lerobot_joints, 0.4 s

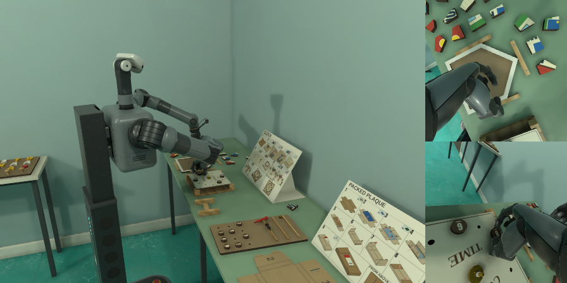R joints 62 10 -71 68 95 -58 -58, 479 176 42, -2 3 -100, -41 91 3, 10, tips 17 28 107, 25 64 109, 6 45 63, -14 43 56. L joints 71 77 -94 90 102 -53 111, 601 355 108, 8 -70 -71, -8 -71 70, 14, tips 17 -25 107, 26 -68 109, 6 -44 74, -13 -40 67. Torso joints 706. Base. Camera -291 -1381 830, 46 83 -32, 87 -49 -2
{"right_j1.pos": 62.5, "right_j2.pos": 10.3, "right_j3.pos": -71.3, "right_j4.pos": 68.3, "right_j5.pos": 95.2, "right_j6.pos": -57.7, "right_j7.pos": -58.0, "right_grip.pos": 11, "right_thumb_x.pos": 16.9, "right_thumb_y.pos": 27.7, "right_thumb_z.pos": 107.3, "right_index_x.pos": 25.5, "right_index_y.pos": 63.8, "right_index_z.pos": 108.7, "right_middle_x.pos": 5.6, "right_middle_y.pos": 44.9, "right_middle_z.pos": 63.2, "right_ring_x.pos": -13.6, "right_ring_y.pos": 42.9, "right_ring_z.pos": 56.1, "left_j1.pos": 71.4, "left_j2.pos": 77.1, "left_j3.pos": -93.9, "left_j4.pos": 89.5, "left_j5.pos": 102.4, "left_j6.pos": -52.8, "left_j7.pos": 111.2, "left_grip.pos": 15, "left_thumb_x.pos": 17.0, "left_thumb_y.pos": -25.0, "left_thumb_z.pos": 107.3, "left_index_x.pos": 25.9, "left_index_y.pos": -67.7, "left_index_z.pos": 108.5, "left_middle_x.pos": 5.6, "left_middle_y.pos": -44.1, "left_middle_z.pos": 74.4, "left_ring_x.pos": -13.1, "left_ring_y.pos": -40.2, "left_ring_z.pos": 66.8, "t1.pos": 706.4, "forward.pos": 0.0, "left.pos": 0.0, "turn_left.pos": 0.0}

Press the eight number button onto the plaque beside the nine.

{"right_j1.pos": 62.0, "right_j2.pos": 9.7, "right_j3.pos": -71.4, "right_j4.pos": 67.2, "right_j5.pos": 95.1, "right_j6.pos": -57.4, "right_j7.pos": -58.9, "right_grip.pos": 0, "right_thumb_x.pos": 18.7, "right_thumb_y.pos": 36.9, "right_thumb_z.pos": 104.2, "right_index_x.pos": 24.5, "right_index_y.pos": 55.3, "right_index_z.pos": 104.9, "right_middle_x.pos": 5.6, "right_middle_y.pos": 44.9, "right_middle_z.pos": 63.2, "right_ring_x.pos": -13.5, "right_ring_y.pos": 43.0, "right_ring_z.pos": 56.0, "left_j1.pos": 71.4, "left_j2.pos": 76.9, "left_j3.pos": -93.9, "left_j4.pos": 89.3, "left_j5.pos": 102.5, "left_j6.pos": -52.9, "left_j7.pos": 111.0, "left_grip.pos": 15, "left_thumb_x.pos": 16.9, "left_thumb_y.pos": -25.0, "left_thumb_z.pos": 107.3, "left_index_x.pos": 25.6, "left_index_y.pos": -67.0, "left_index_z.pos": 108.5, "left_middle_x.pos": 5.6, "left_middle_y.pos": -44.2, "left_middle_z.pos": 74.0, "left_ring_x.pos": -13.1, "left_ring_y.pos": -40.2, "left_ring_z.pos": 66.9, "t1.pos": 706.3, "forward.pos": 0.0, "left.pos": -0.1, "turn_left.pos": 0.0}
